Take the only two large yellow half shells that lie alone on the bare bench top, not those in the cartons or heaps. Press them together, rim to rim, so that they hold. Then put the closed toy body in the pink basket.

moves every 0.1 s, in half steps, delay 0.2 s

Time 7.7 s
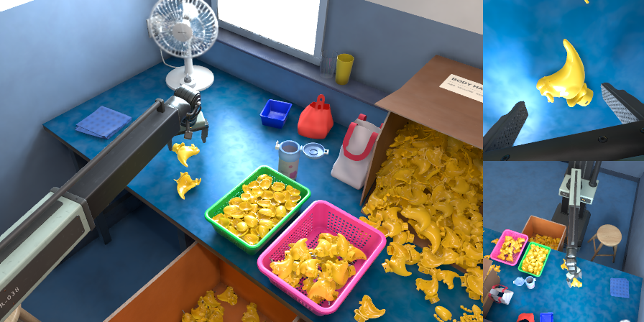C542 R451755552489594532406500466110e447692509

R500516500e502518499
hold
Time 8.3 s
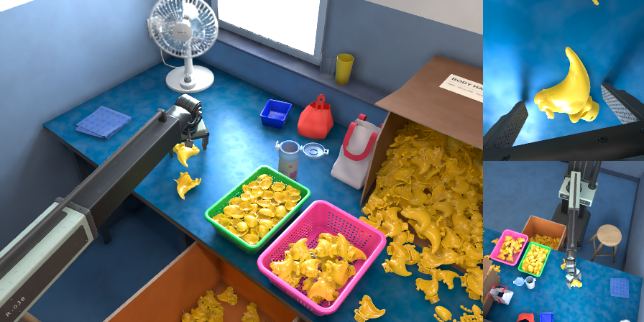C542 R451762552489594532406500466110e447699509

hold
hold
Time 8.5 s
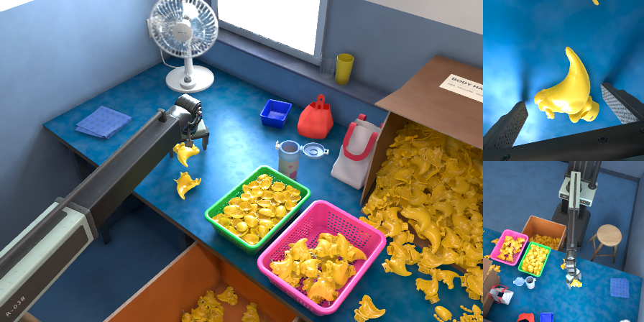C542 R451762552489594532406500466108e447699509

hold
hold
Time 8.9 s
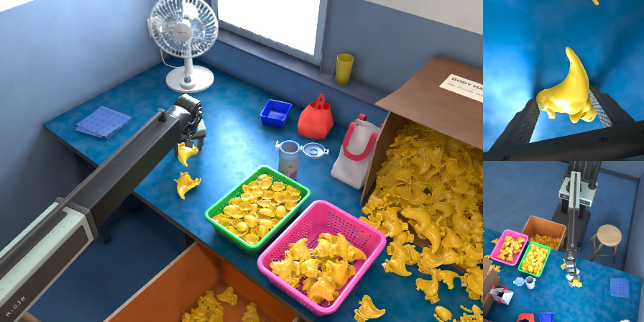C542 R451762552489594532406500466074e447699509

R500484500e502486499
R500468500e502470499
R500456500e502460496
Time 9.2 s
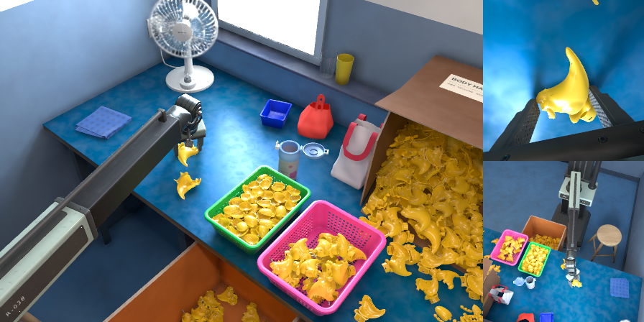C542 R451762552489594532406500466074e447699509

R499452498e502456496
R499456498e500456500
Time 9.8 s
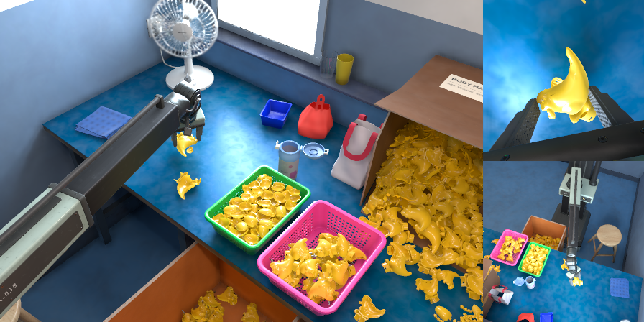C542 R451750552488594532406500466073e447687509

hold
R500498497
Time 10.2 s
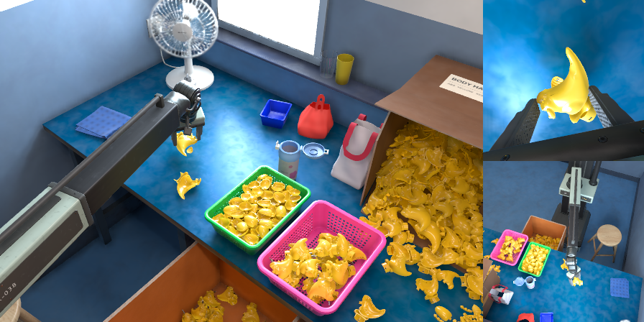C542 R451750552488594532406500466073e447687509

R507500435503508488500
R512498412503512483500
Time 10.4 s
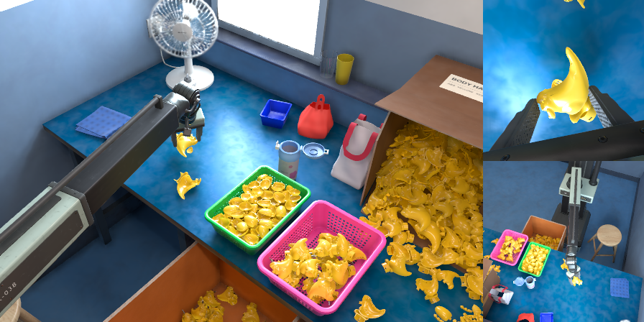C542 R452750550490594533406502467073e447687507

R512494399504514482500
R513494396506512481500
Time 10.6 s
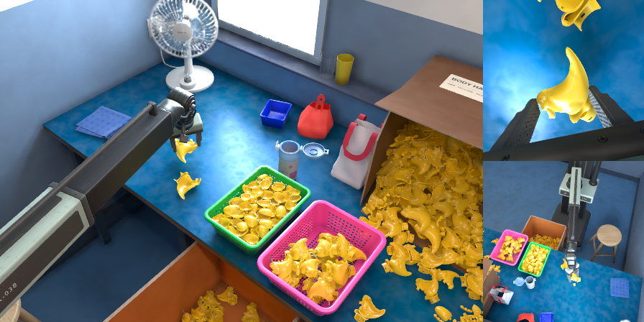C542 R452750541496594534405507470073e444687499

R513492396505512479500
R510490403504512482500
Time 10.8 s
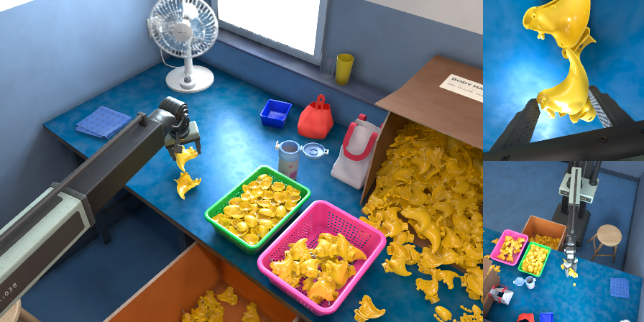C542 R454749530505593536404515475073e439687487

R507492425505510486500
R504496452503506490500
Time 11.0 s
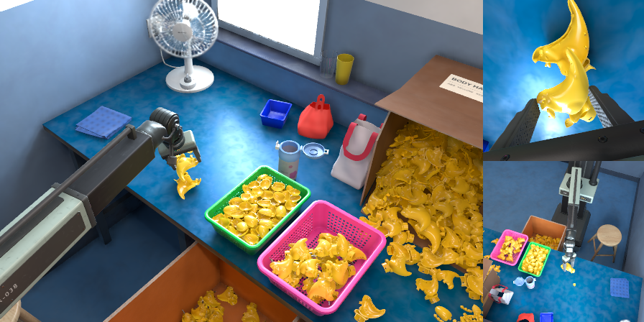C542 R455748518514592538405522480073e435687474

R503498478
hold
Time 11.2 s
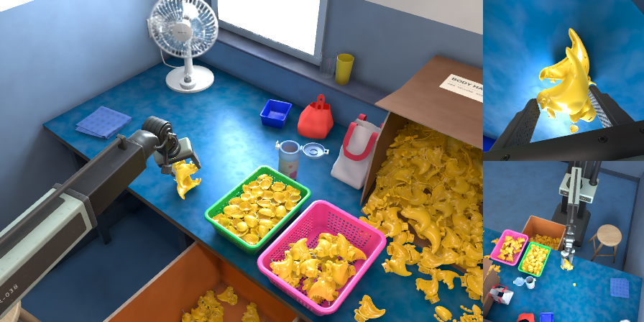C542 R455747511519590539405527484073e431687465

R500500500
hold
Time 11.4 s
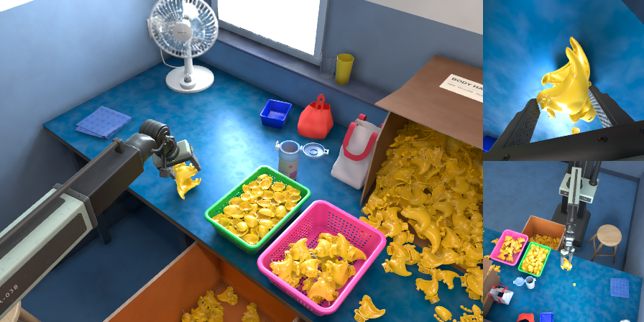C542 R456747509520590539405528484073e430687461

hold
R500508500e498508501
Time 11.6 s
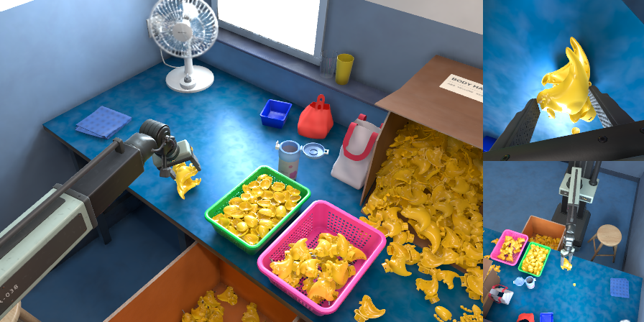C542 R456747509520590539405528484073e430687462

R500522500e498524501
R500532500e498534501
R500530500e498530501
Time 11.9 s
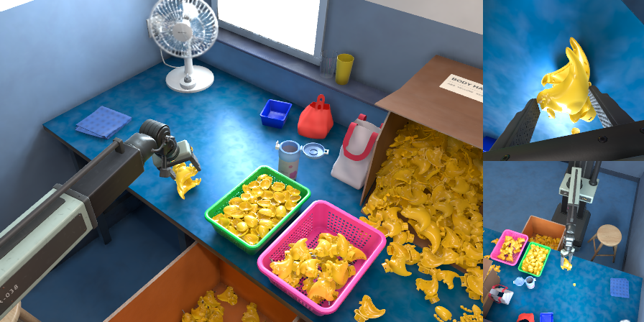C542 R456748509520590539405528484073e430687462

R500516500500500500497e498516501
hold
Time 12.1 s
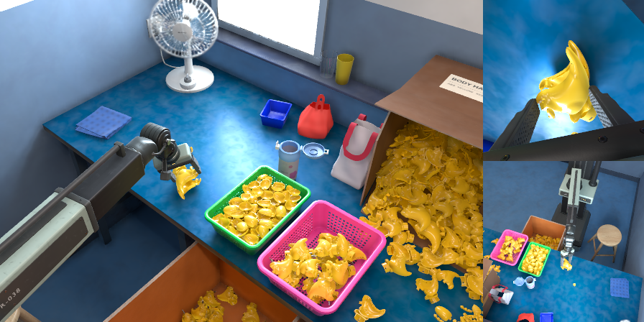C542 R456751509520590539405528484074e430691462

R500498500500500500505
hold
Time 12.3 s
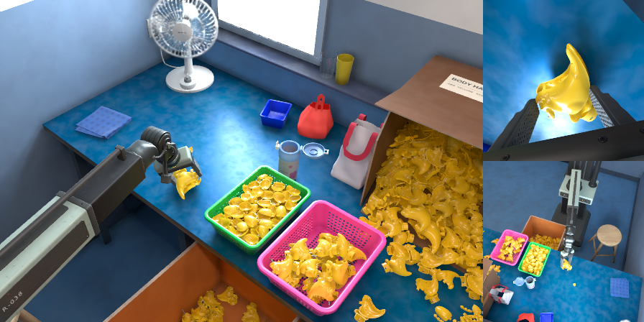C542 R456754509520590539405528484076e430693462

hold
hold
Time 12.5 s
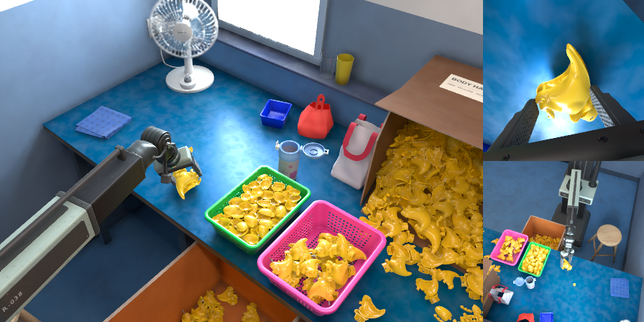C542 R456753509520590539405528484077e430693462

hold
R499498498501502502500
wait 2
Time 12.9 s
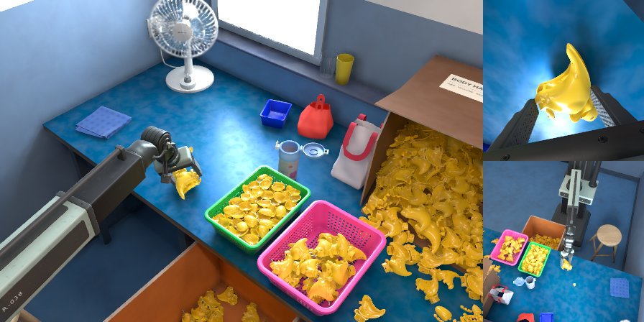C542 R456753509520590539405528484078e430693462

hold
hold
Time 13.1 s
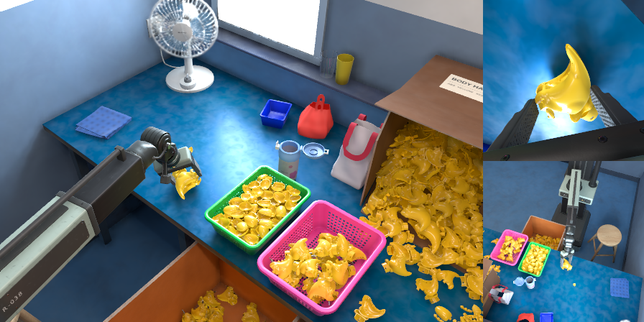C542 R456753509520590539405528485078e430693461

R500500500
R500502500
R500506500
R500508500
R500508500
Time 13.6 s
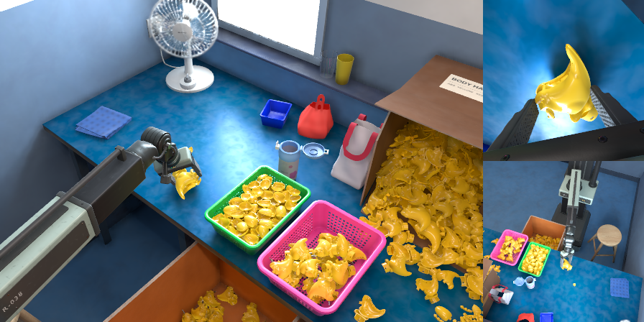C542 R456754509520590539405528485078e430693462

R500506500
R500508500
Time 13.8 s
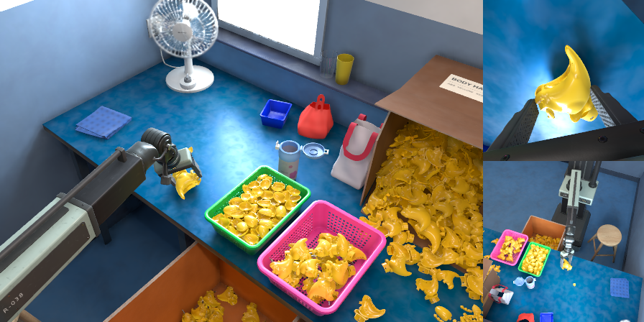C542 R456755509520590539405528485078e430694462

R500508500
R500508500
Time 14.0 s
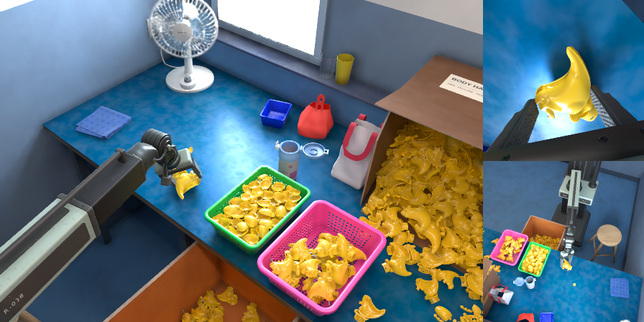C542 R456755509520590539405528485078e430695462

R500500503
R500500503
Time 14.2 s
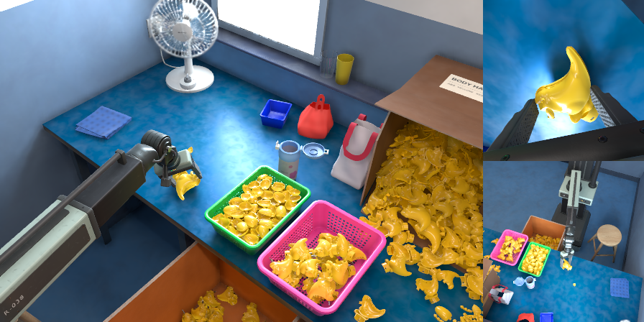C542 R456756509521590539405528485078e430696461

hold
hold
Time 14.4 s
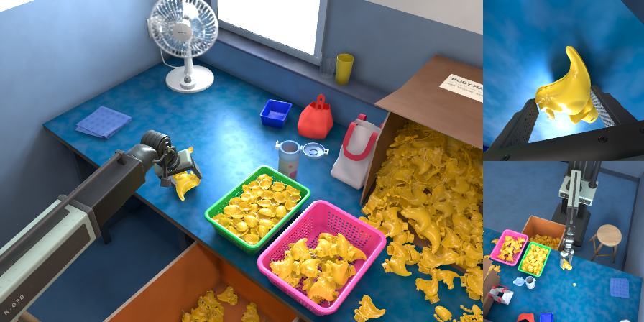C542 R456756509520590539405528485078e429696461

hold
hold
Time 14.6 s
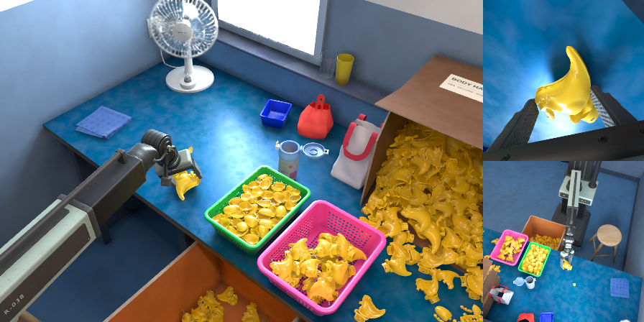C542 R456756509520590539405528485078e430696462

R500492500e499492498
R500476500e499478498
R500460500e499462498
R500448500e496456495
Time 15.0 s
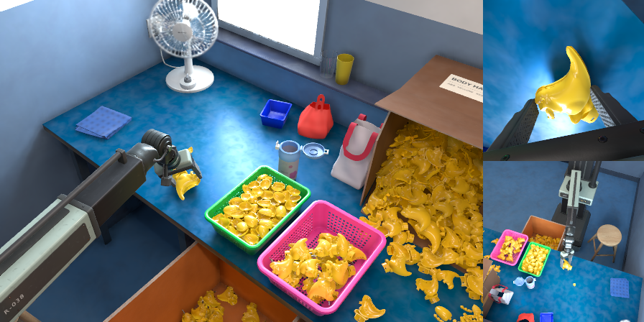C542 R456755509520590539405528485078e430695462

R500440500e494456489
R500442500e496456491
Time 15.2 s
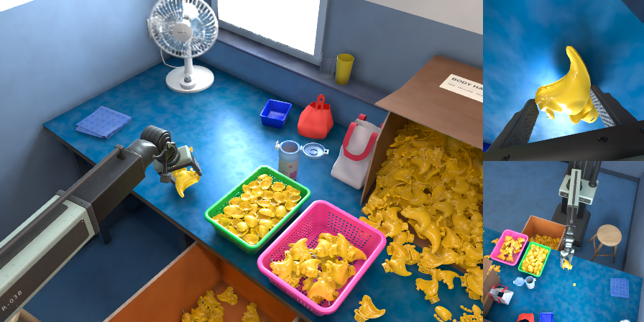C542 R456751509520590539405528485078e430691462

R500446500e498458497
R500450500e500458500
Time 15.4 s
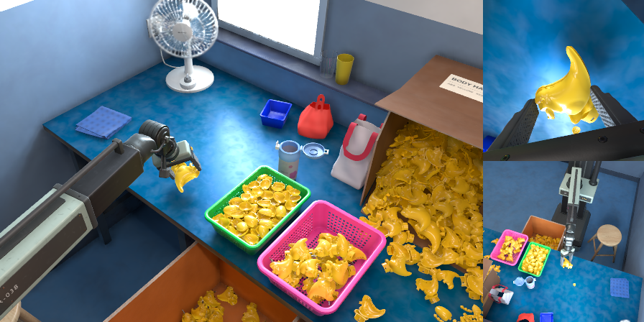C542 R456746509521589540405529485078e429686461

R500448500e499458498
R500448500e499458498
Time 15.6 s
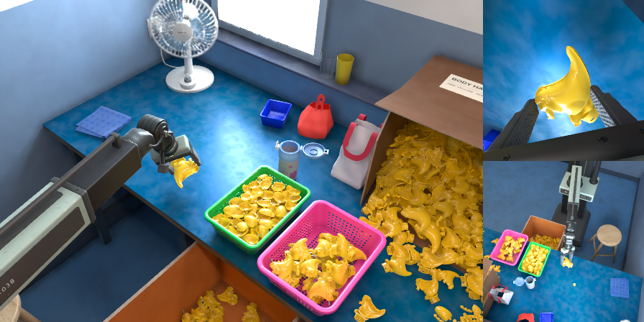C542 R456740509521589541405529486078e429681460

R500454500e501458502
R500466500e503464508
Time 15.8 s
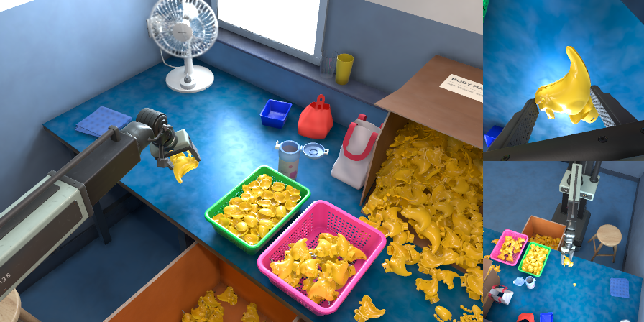C542 R456736509521589540405529485078e429676461

hold
hold
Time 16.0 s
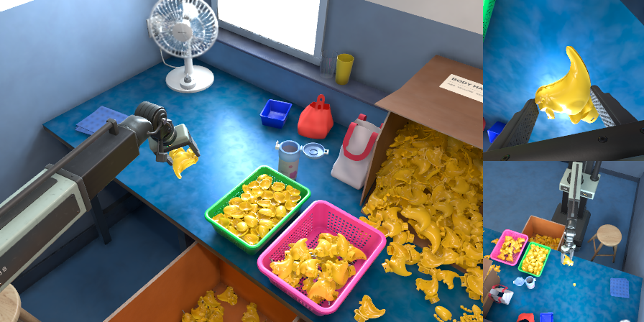C542 R456731509521589540405528485078e429671461

hold
hold
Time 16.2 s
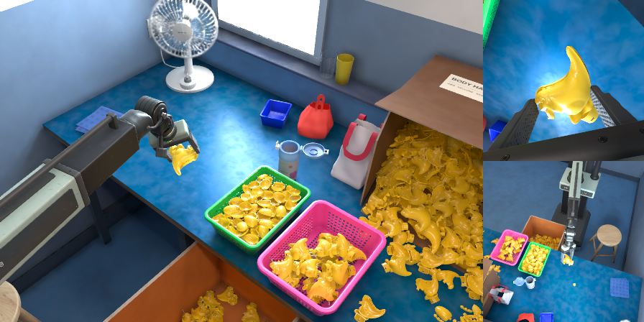C542 R456729509520590539405528485078e430668462

R503500498
R518500491501502502500
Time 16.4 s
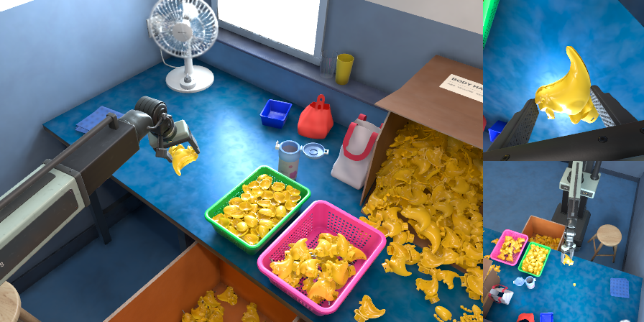C542 R456729509520590539405528485078e430669462

R539500479501506504500
R568502464502510506500
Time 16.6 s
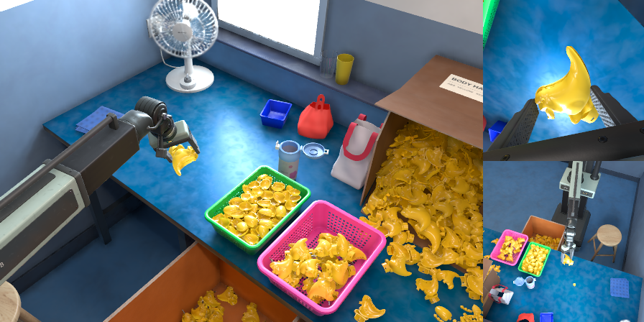C542 R456729509520590539405528485078e430669461

R592502452500514507500
R606502444500516507500
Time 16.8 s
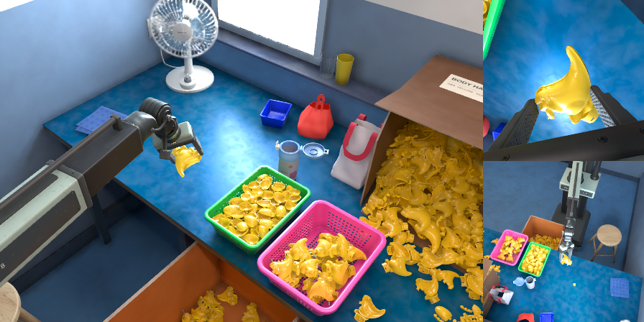C542 R460729507520590539404526487078e434669460

R610502444502518509500
R612502442502518509500
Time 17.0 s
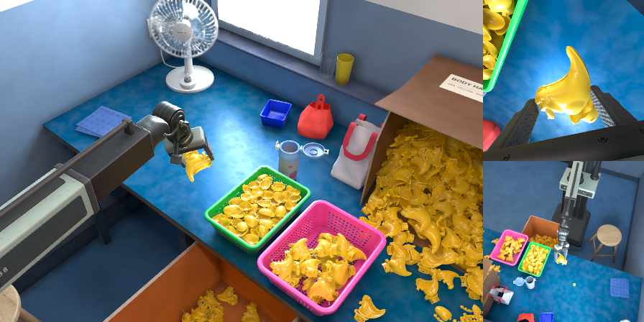C542 R470729502519590538403523492078e443669456

R612502440500518507500
R610502441500518507500
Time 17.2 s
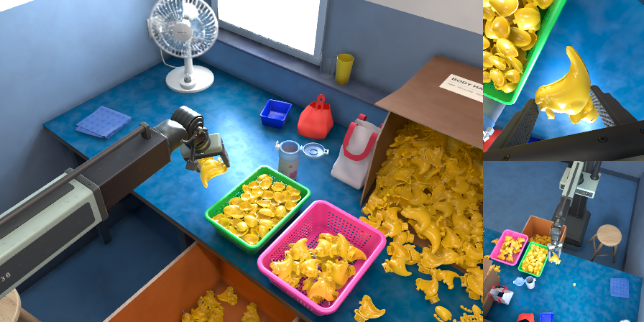C542 R482729495518591538402520499078e454669451

R612502442502516509500
R612502442502516509500
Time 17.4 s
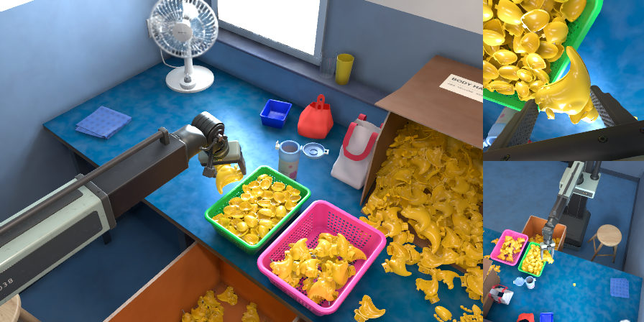C542 R494730488517591537402516505078e465669446

R612502442500518507500
R609502442500518507500
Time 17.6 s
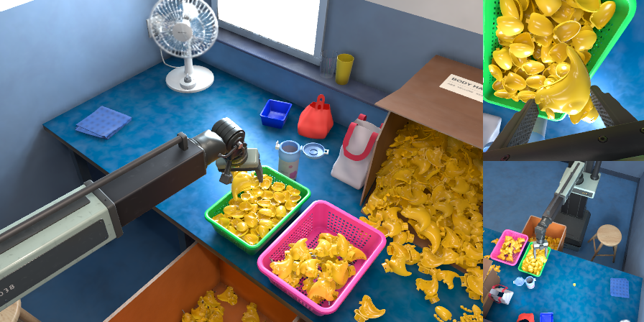C542 R507730482516592536401513512078e477669441

R610504441500518507500
R613502441500518507500
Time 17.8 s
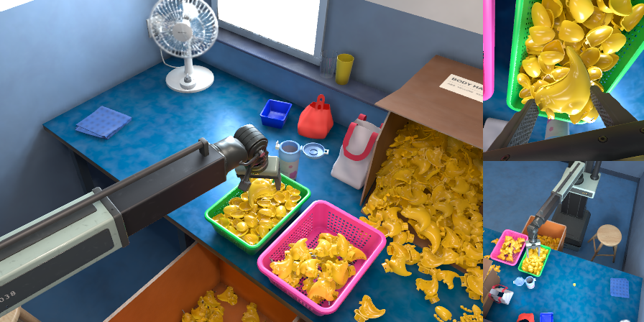C542 R519730475515592536402509518078e489669436

R610502444500518507500
R606502444500516507500
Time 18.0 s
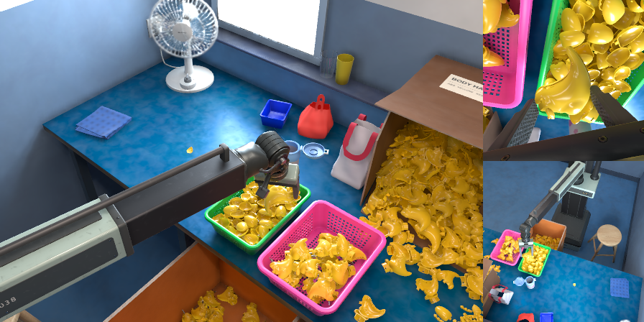C542 R531731469515592535403506525078e500669431

R600502446500516507500
R576502458499512506500
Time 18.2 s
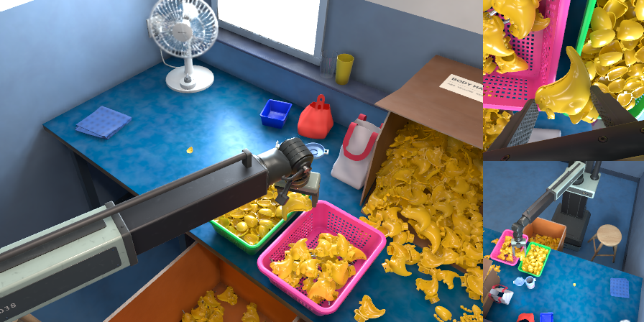C542 R543731462514593534405503531078e512669427

R550500473500508503500
R523498488
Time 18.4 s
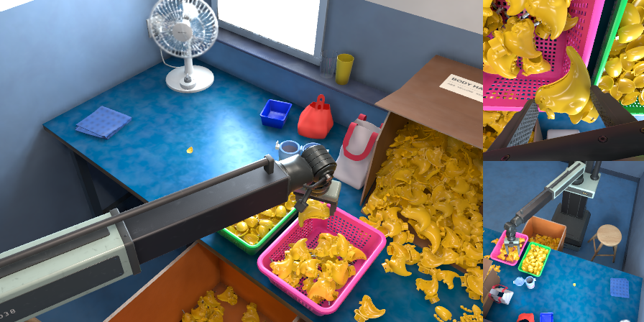C542 R555731456513593534407499537078e524669422

hold
hold
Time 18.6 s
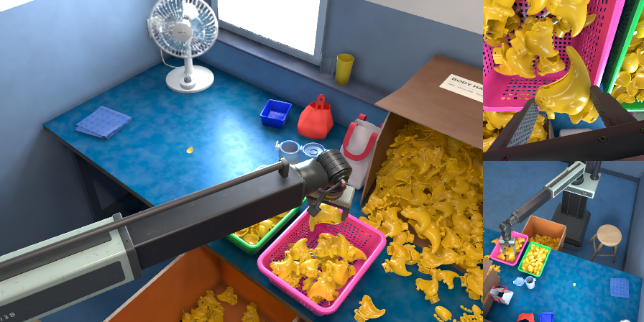C542 R561731453512593533408498540078e530669420

hold
hold
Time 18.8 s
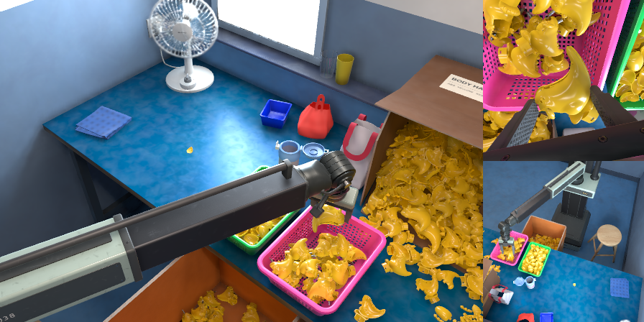C542 R562731452513593534408498540078e530669419

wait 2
R500500500
hold
R500502500
hold
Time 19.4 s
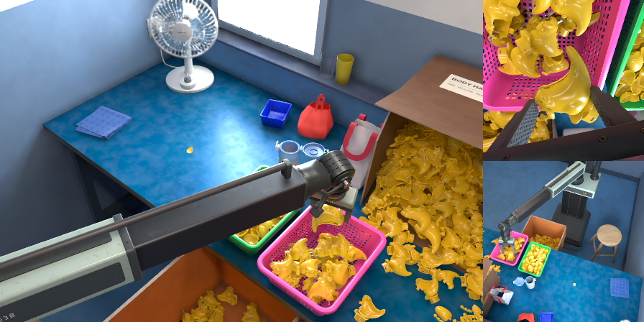C542 R561731452513593533408498540078e530669419

R500502500
R500502500
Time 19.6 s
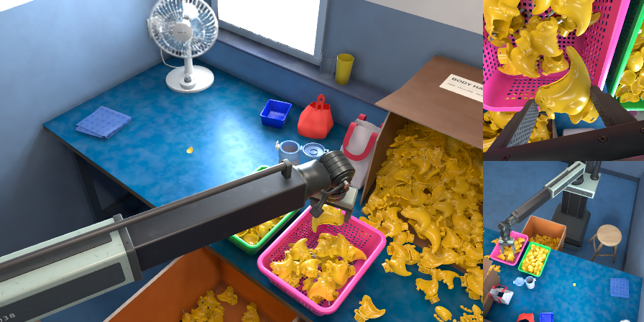C542 R561732452513593533408498540078e530669420

R500504500
R500504500
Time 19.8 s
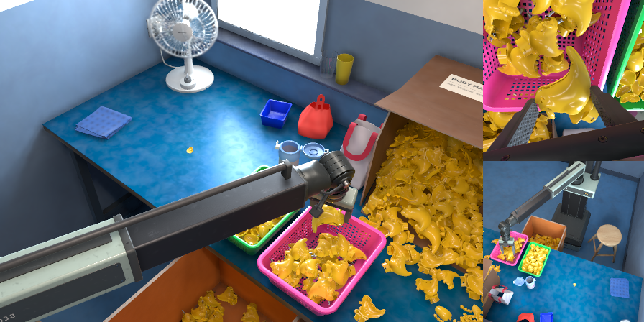C542 R561732452513593533408498540078e530669420

R500504500
R500506500
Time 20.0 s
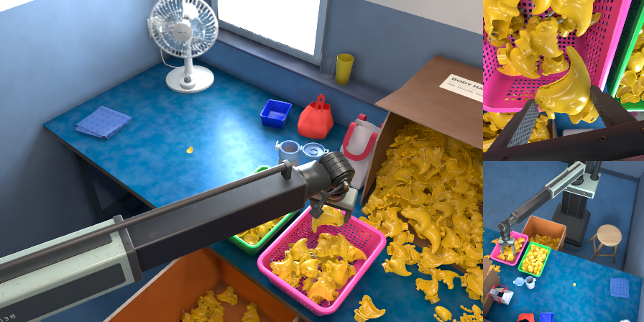C542 R561732452513593533408498540078e530670419

R500506500
R500506500
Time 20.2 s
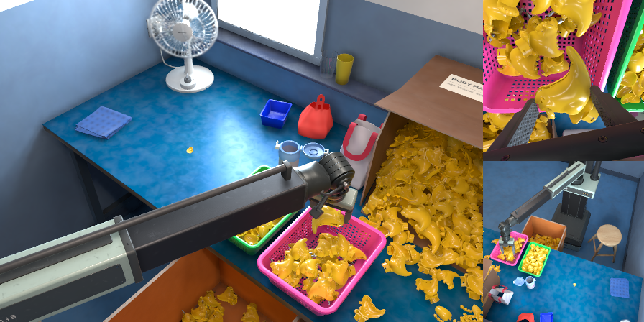C542 R561733452513593533408498540078e530670420

R500506500
R500508500
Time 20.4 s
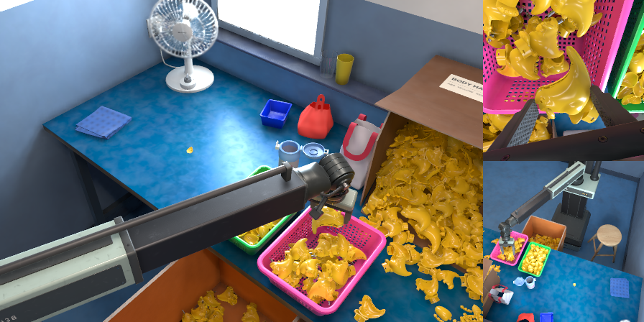C542 R561734452513593533408498540078e530671420

R500506500
R499506498
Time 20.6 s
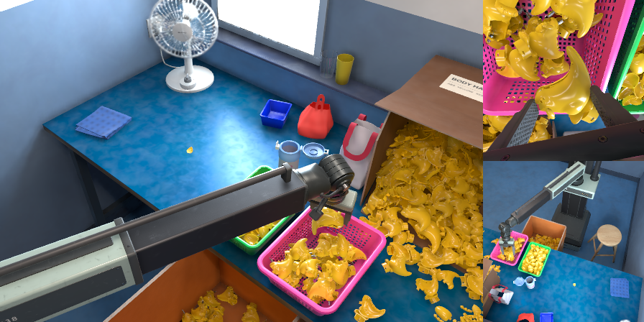C542 R561734452513593533408498540078e530672420

R499508498
R500508500
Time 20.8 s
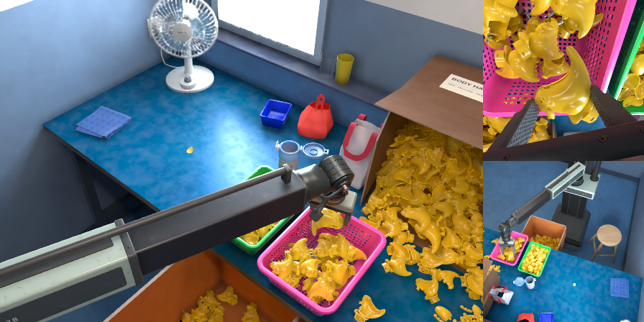C542 R561735452513593533408498540078e530672420

R500508500
R500508500
